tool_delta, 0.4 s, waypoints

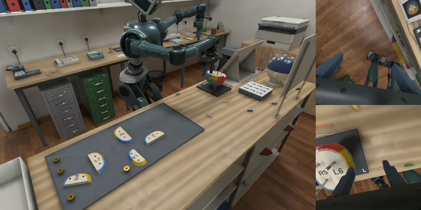R 320 489 1102, -1 100 -2, -79 -2 -62, 64. L 323 358 1535, 0 100 0, -12 0 -99, 110. Base. Camera 642, -1 56 83, 100 2 0

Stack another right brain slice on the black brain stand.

R515651521499499500500 L500500500 B500500500
